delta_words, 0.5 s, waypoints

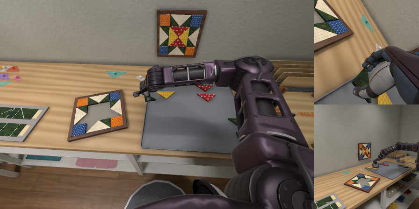R -53 438 397, 0 100 0, -43 0 90, 43, tips 13 9 105, 20 64 106, 5 65 105, -8 34 53, -18 34 47. Base. Head -17 52. Camera 519, 0 78 62, 100 0 0

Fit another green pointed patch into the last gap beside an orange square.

R left 140 down 13 near 42 ccw 3 close 15t500502500i499499500m500499499r500500500l500500500 B500500500
